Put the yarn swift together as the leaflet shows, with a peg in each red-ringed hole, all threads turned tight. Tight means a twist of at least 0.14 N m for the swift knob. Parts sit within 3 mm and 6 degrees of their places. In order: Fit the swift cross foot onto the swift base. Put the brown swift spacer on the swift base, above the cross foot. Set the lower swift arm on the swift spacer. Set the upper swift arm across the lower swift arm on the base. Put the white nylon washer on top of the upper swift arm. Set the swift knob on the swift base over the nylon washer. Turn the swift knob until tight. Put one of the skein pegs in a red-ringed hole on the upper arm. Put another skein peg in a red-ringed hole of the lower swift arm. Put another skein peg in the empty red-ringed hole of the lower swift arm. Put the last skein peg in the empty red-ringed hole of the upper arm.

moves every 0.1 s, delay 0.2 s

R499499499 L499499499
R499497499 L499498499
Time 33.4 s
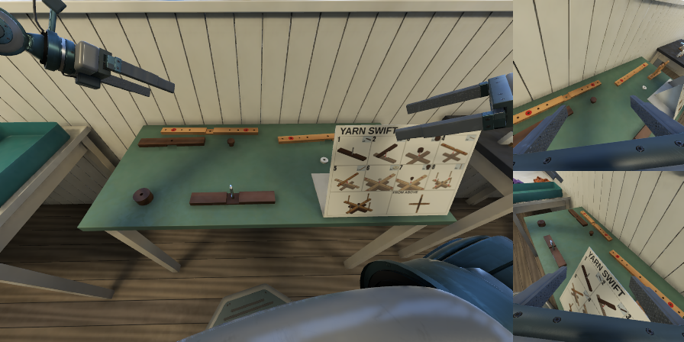C550 R587564342438563547562502578128e653592270 L431562376559562552580467449128e347536270 E484550

R500494499e500494500 L500494499e501496501
R500489498e500489500 L500489498e500490501
R500482498e500483500 L500482498e500483501
R499477498e500477500 L499477498e500478501
R499471498e501471501 L499471498e501474501
R499466499e502467503 L499466499e501471502
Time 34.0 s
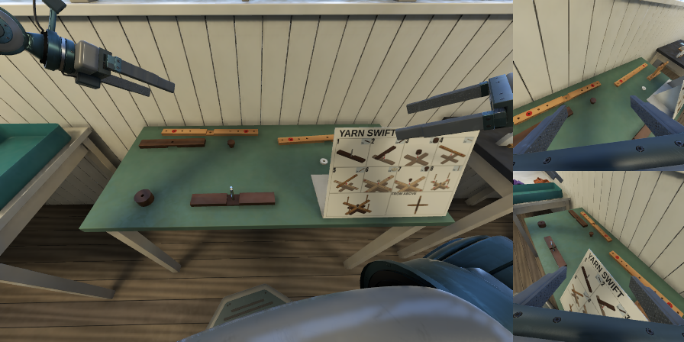C550 R587564342438563547562502578128e653592270 L431562376559562552580467449128e347536270 E484550

R500466499e502467503 L499466499e501471502
R500468499e501469502 L500468499e501472502
R499470498e500471501 L500470499e501473501
R499471498e500471500 L500471499e501473501
R499472498e500473500 L499472498e500473501
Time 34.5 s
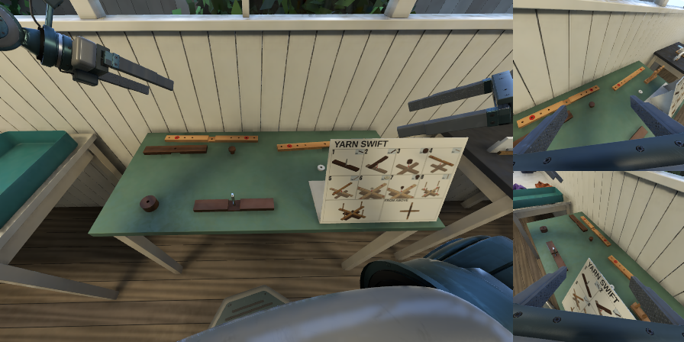C550 R587562342438563547562502578128e653589271 L431560376559563552580467449128e347535270 E484550

R499472499e500472500 L499472498e500473501
R499471499e500471500 L499471498e500472501
R499470499e500470500 L500470499e501471501
R500469498e500470500 L500470499e501471501
R500469498e500470500 L500470499e501471501
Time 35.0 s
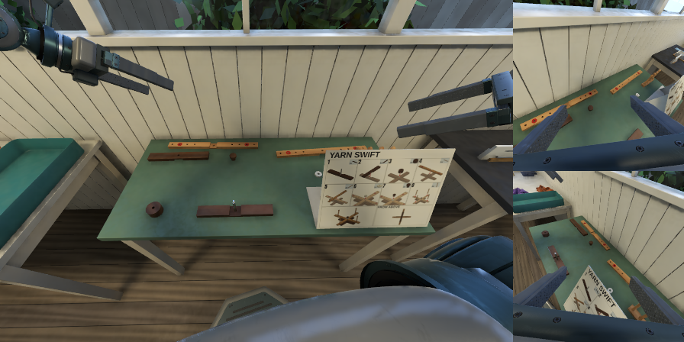C550 R587562342438563547562502578128e653591271 L431560375559563552580467449128e347536270 E484550

R500469498e500470500 L499470498e500471501
R499469499e500469501 L499469498e500471501
R499470499e500470500 L499469498e500471501
R499469498e500469500 L499469498e501471501
R499470498e500470500 L499470499e501471501
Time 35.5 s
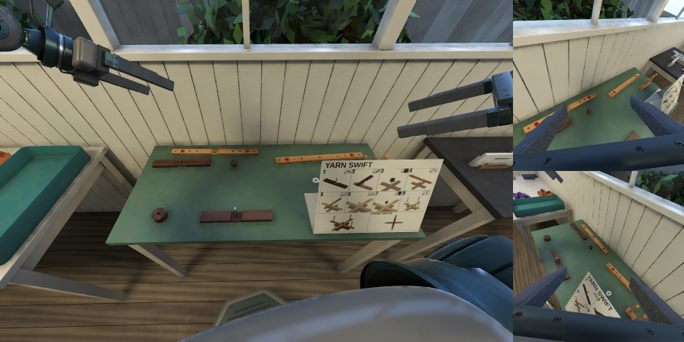C550 R587562342438563547562502578128e653590271 L431560375559563552580467449128e347535270 E484550

R500469498e501470500 L499470499e501471501
R500471498e500471500 L499471499e501473501
R500471499e500471500 L500471498e501473501
R499473499e500472500 L500472498e500473501
R499476499e499475499 L500476498e500475501
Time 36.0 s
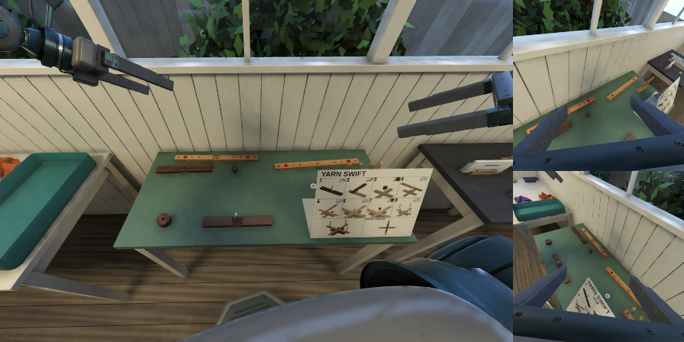C550 R587562342438563547562502578128e653590271 L431560376559562552580467449128e347535270 E484550

R499481498e499480498 L499481498e500479501
R499487498e499487499 L499487498e500486501
hold
hold
hold
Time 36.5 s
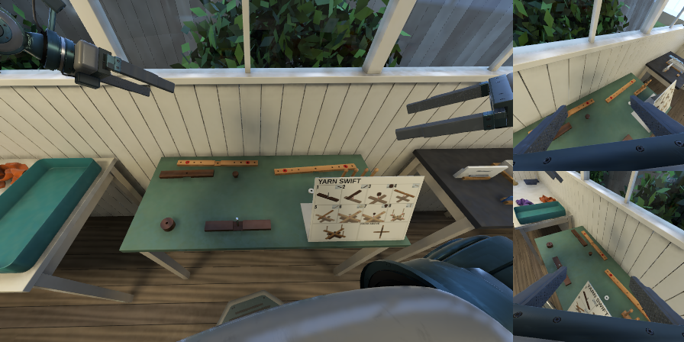C550 R587564342438563547562502578128e653592270 L431562375559562552580467449128e347536270 E484550

hold
B502505495
B506514483
B511526468
B516537455
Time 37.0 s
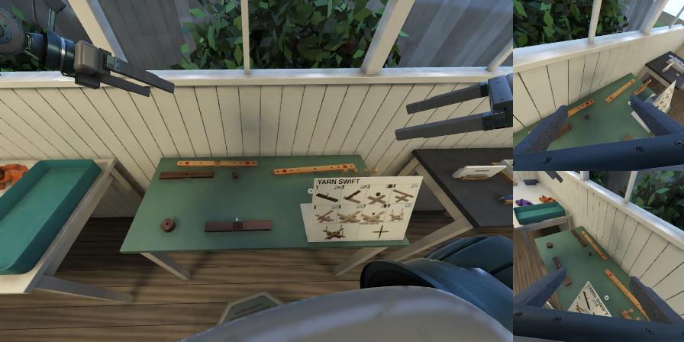C550 R586564342438563547562503578128e652592271 L431561375558563552580467449128e346536269 E484550

B520546445
B524553436
B527558430
B528560427
B528559427
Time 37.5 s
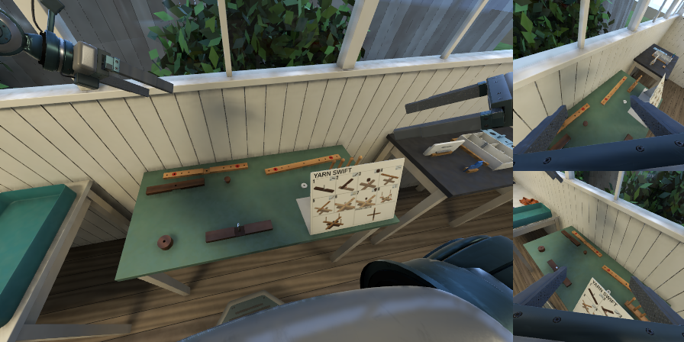C550 R586564342438563547562502578128e655592275 L430562376559562552580467450128e349537265 E484550

R501499499 B527556430
B524551436
B520544446
B515535458
L503498498 B510524471
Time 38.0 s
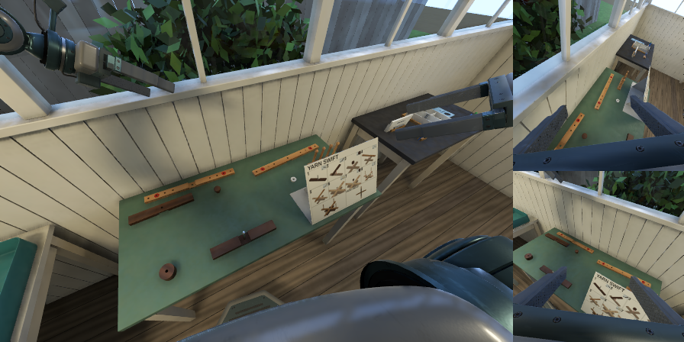C550 R587564342438563547562502578128e654592270 L431562375559562551580467449128e348536270 E484550

B505512485
hold
hold
hold
hold
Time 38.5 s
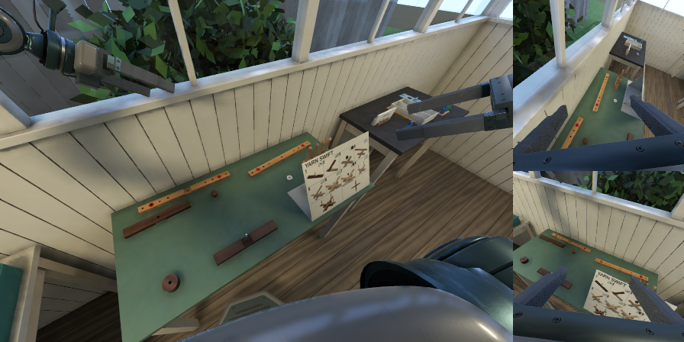C550 R587564341438563547562502578128e653592270 L431562375559562552580467449128e348536269 E484550

hold
hold
hold
hold
hold
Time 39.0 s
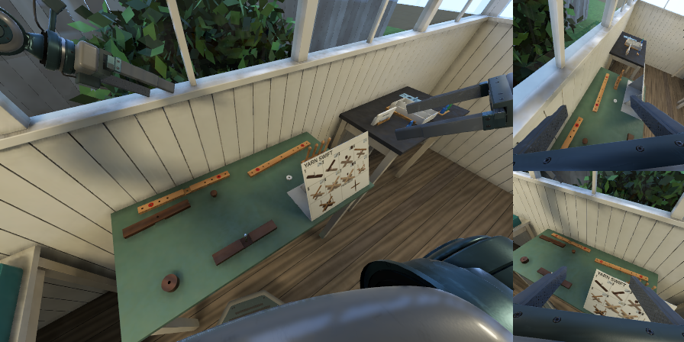C550 R587564342438563547562502578128e653592270 L431562375559562552580467450128e347536270 E484550

hold
hold
hold
L491517494500500500460
L483534489500500500460
L475551484500501501460
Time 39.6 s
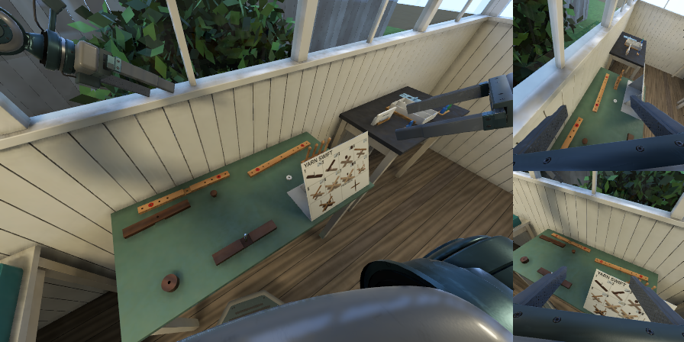C550 R587564342438563547562502578128e653592270 L431562375559563552580467449128e347537269 E484550

L471558483500501501469
L471562482500502502500
L471564483500503502500e489528478
Re500499501 L472564483499504503500e491527480
L472563483499504503500
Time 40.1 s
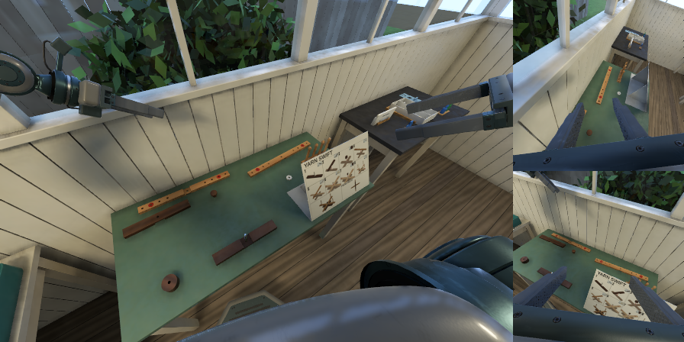C550 R587564342438563547562502578128e653592270 L421583370558563551580468448058e341549260 E484550

L472563482499505504500
L470564482499505505500
L470563482500506505500
L470563481500506506500
L471563480500506506500
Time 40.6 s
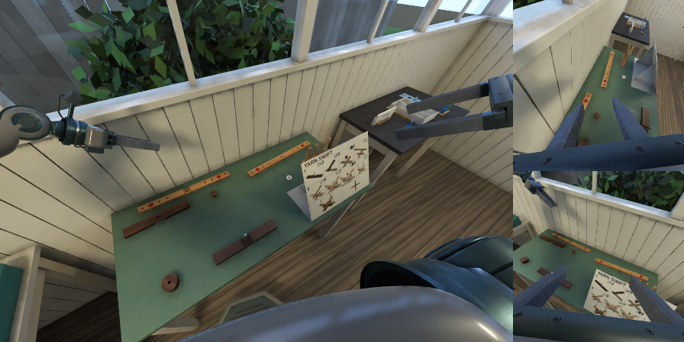C550 R587564342438563547562502578128e653592270 L410609364558567546577472443058e338560253 E484550

L471563480499507507500e499518490
L470563479499507507500
L470562479499507507500
L470562478500507507500
L469562478500508508500
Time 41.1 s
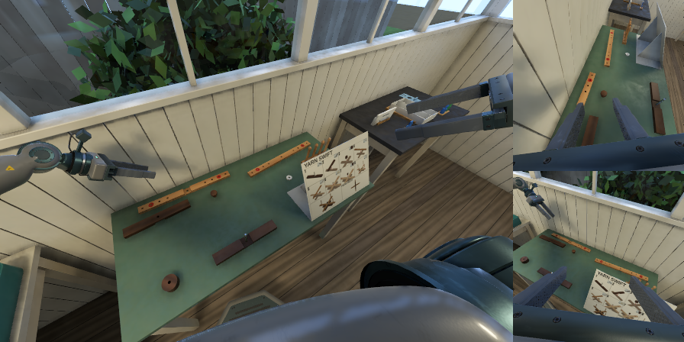C550 R587564342438563547562502578128e653592270 L398635356556572540574478436058e338569248 E484550

L469562478500508508500
L469562478500509509500
L470562478500509509500
L470562477501509510500
L470562477501509510500e506520502
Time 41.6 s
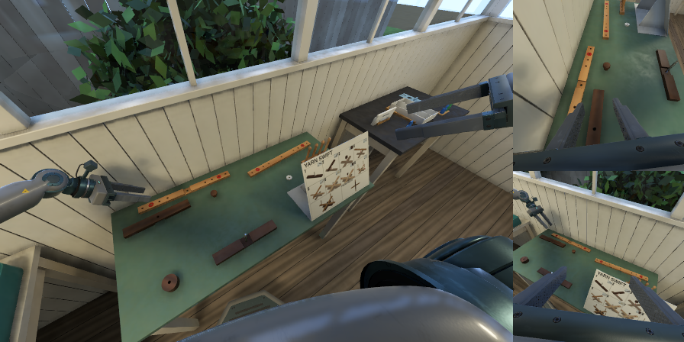C550 R587564342438563547562502578128e653592270 L386659349553577535569485429058e339576246 E484550

L471562478501509511500
L475560481502510511500
L480555484502510511500
L487539489501507508500
hold
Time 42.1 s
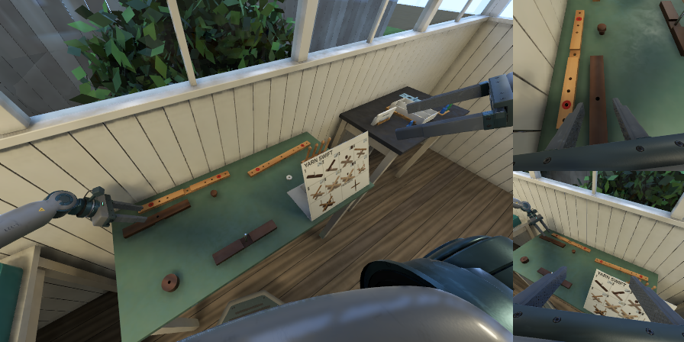C550 R587564342438563547562502578128e653592271 L375684340546584529560495420058e342585247 E484550

hold
hold
L500499499500500501500
hold
hold
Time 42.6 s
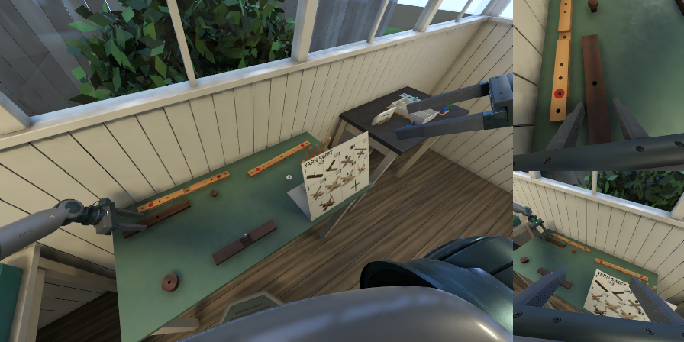C550 R587564342438563547562502578128e653592271 L371694338542586527555499416058e343589248 E484550

hold
hold
hold
L500498498
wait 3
L505505505501501500500
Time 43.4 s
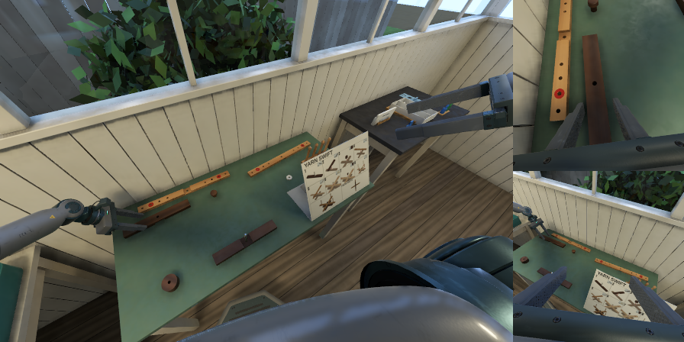C550 R587564342438563547562502578128e653592270 L371694338542587527555500416058e343589248 E484550

L509511510501502500500
L509518510
L506520506
L502515502
hold
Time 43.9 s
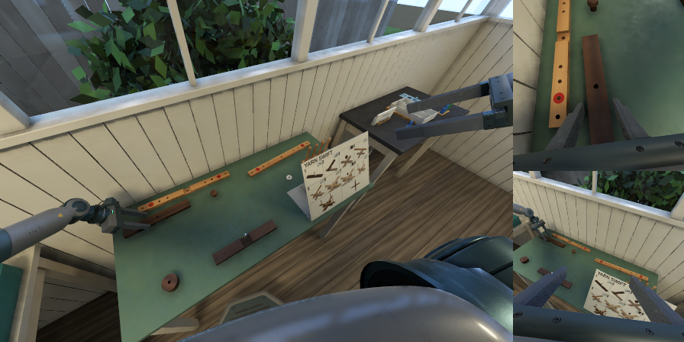C550 R587564342438563547562502578128e653592271 L373698340542586527553500415058e345591251 E484550

hold
hold
L500500499500500500460
L500500499500500500460
L500500499500500500460
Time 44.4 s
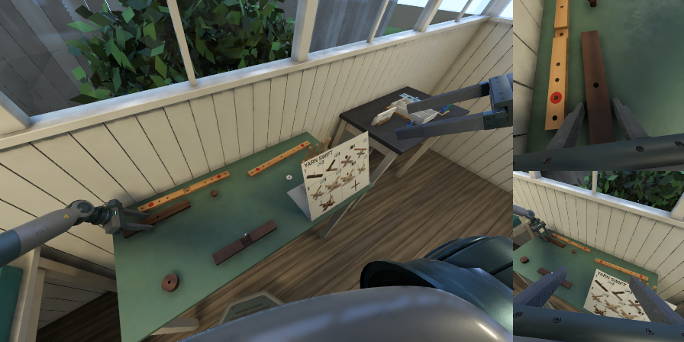C550 R587564342438563547562502578128e653592271 L374701341542586527553500415044e347594252 E484550

L500500499500500500490
L500500499500500500490
L500500499500500500490
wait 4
L500491499
L501480500500499500500
L507464504500496500500
L516452509500492500500
L531451514500488499500e489467500
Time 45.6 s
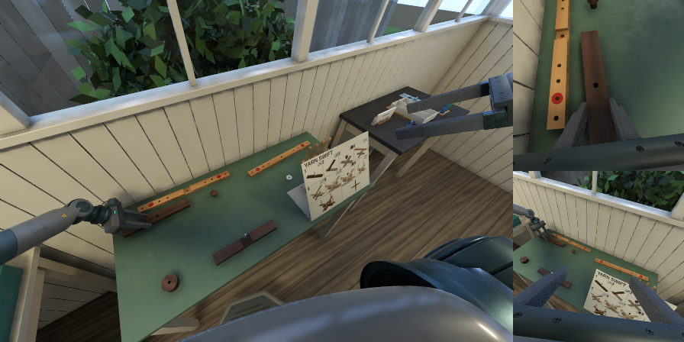C550 R587564342438563547562502578128e653592270 L374698341542587527554500416043e346593252 E484550

L544456518500484499500
L554466519501483499500
L558474517501482499500e503490517
L561481513500482498500e507507513
L563485509500481498500e511520512
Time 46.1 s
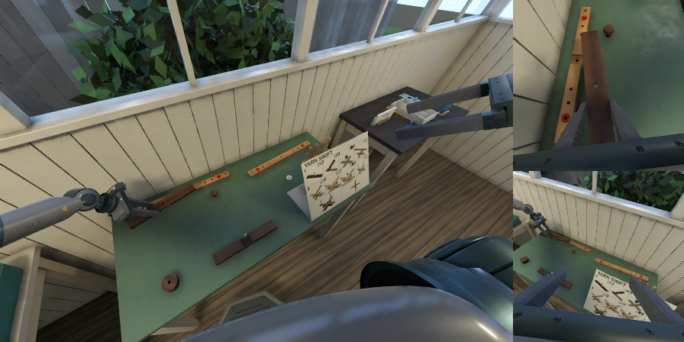C550 R587564342438563547562502578128e653592270 L388681347535587535569501427043e342581253 E484550

L564488505500480498500e514526513
L566489501501479499500e518530517
L567491497501478499500e522534519
L567493493501478499500e527538522
L566494488502478499500e532541523
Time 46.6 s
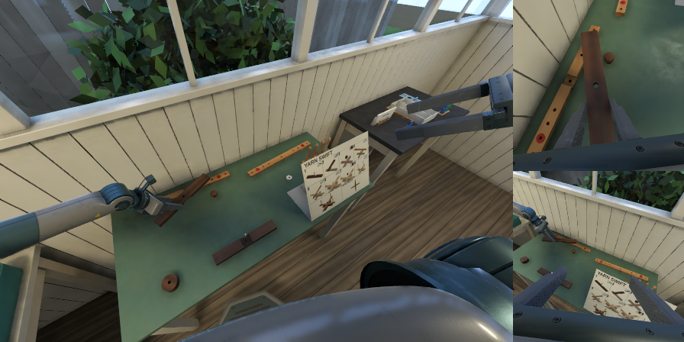C550 R587564342438563547562502578128e653592270 L417676350524587543587500452043e348590260 E484550

L564494483502478499500
L563495478501477499500
L562496473501477499500
L560497469501477499500
L558497465501478500500e560547523
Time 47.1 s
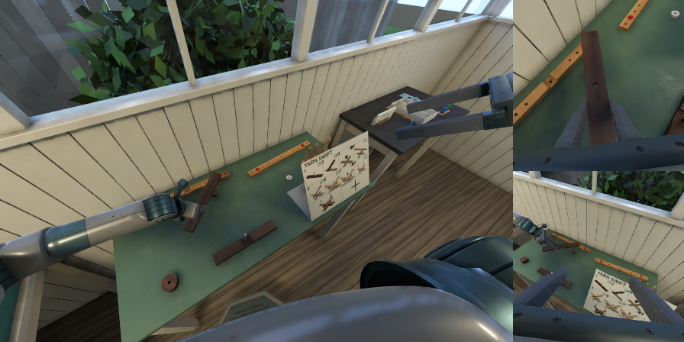C550 R587564342438563547562502578128e653592270 L443674343510587549598500482043e363608269 E484550

L556497461500478500500e564543523
L555498457500478500500e565528533
L552499454500478500500e566515540
L549500452500478500500e568509541
L543500453500479500500e567510533
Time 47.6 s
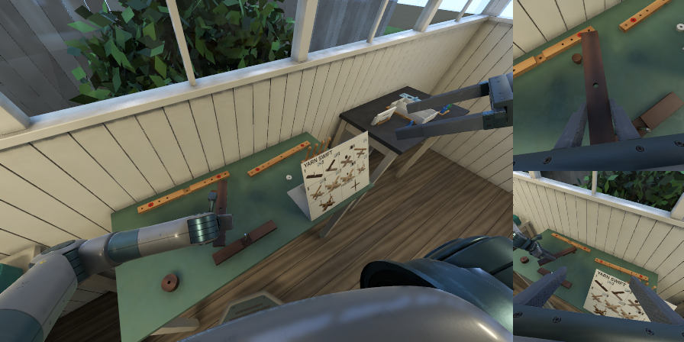C550 R586564342438563547562502578128e652592270 L466674328494586550599499514043e387623280 E484550

L537501455499481500500e563503532
L533502458499482500500e562479547
L526505462499482500500e560461556
L519507468500482500500e558457552
L509507477499487501500e542469534
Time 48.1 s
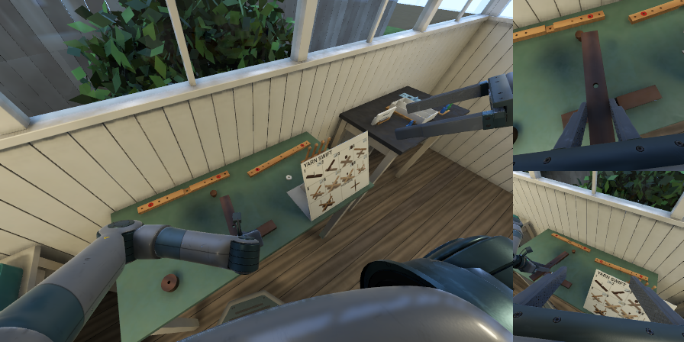C550 R586564342438563547562502578128e652592271 L483674310481586547591498541043e413621296 E484550

L502504487499492501500e524483517
L498501494
hold
hold
hold
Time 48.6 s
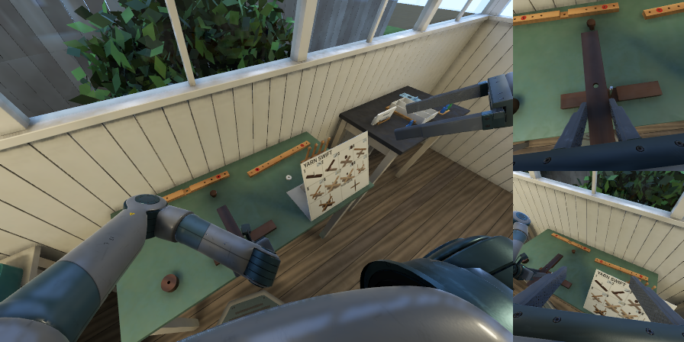C550 R586564342438563547562502578128e652592270 L485676304475586543585499552043e422613304 E484550

hold
L509500505500500501500e514492508
L517501510e524484514
L522502513500500502500e531477519
L520503512e529476517
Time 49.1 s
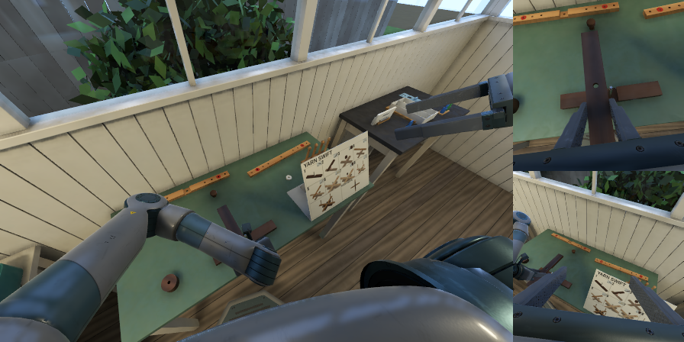C550 R586564342438563547562502578128e652592270 L486676306474586543585499552043e423613305 E484550

L513506508e520484511
L506510503e511494504
L501515500e504503499
L499516499e502507496
L500512499e502506497
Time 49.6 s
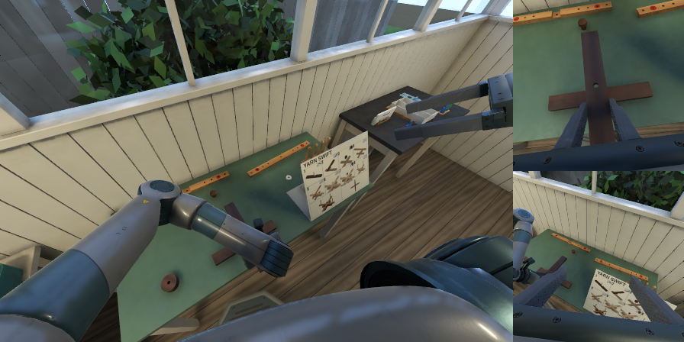C550 R586564342438563547562503578128e652592270 L492679309473586543585501552043e433606310 E484550

Le502503498
L500502499
hold
hold
hold
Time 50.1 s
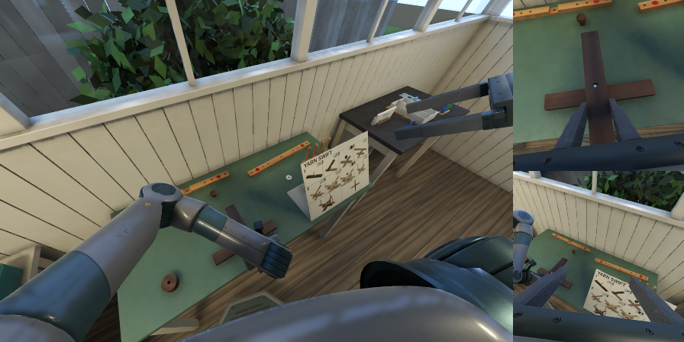C550 R586564342438563547562502578128e652592270 L493684310473586543585501552043e433608309 E484550

hold
L499499498501499500500
L499500498
L499502498
L499504499501500499500
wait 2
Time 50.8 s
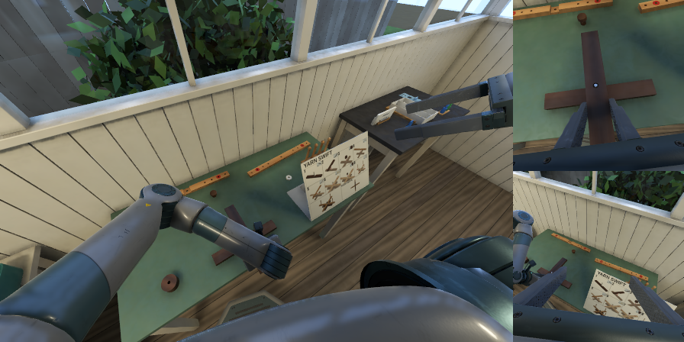C550 R586564342438563547562502578128e652592270 L492684309473586543585501553043e433608309 E484550

hold
hold
L500507498
L499516498500500501500
L499525498
